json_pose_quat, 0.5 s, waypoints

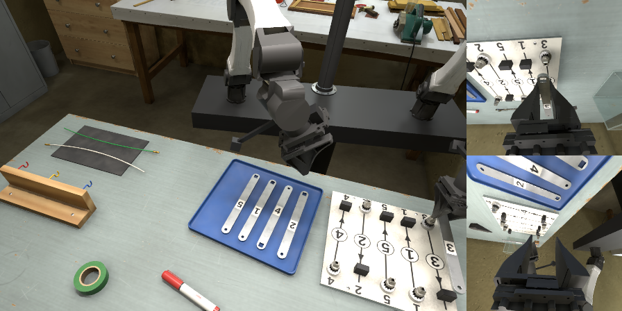R 449 -98 146, 2 64 -77, -100 0 -2, 45. L 491 200 81, 32 -8 -94, 14 99 -3, 20. Camera 910 -179 604, -71 -11 -70, -15 99 0
{"right": {"position": [0.449, -0.098, 0.146], "rotation": [0.247, -0.668, 0.663, 0.232], "gripper": 0.045}, "left": {"position": [0.491, 0.200, 0.081], "rotation": [0.165, 0.067, 0.984, -0.027], "gripper": 0.020}}

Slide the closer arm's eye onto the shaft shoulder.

{"right": {"rotation": [0.248, -0.667, 0.663, 0.232]}, "left": {"position": [0.493, 0.202, 0.072], "rotation": [0.172, 0.056, 0.983, -0.025], "gripper": 0.010}}
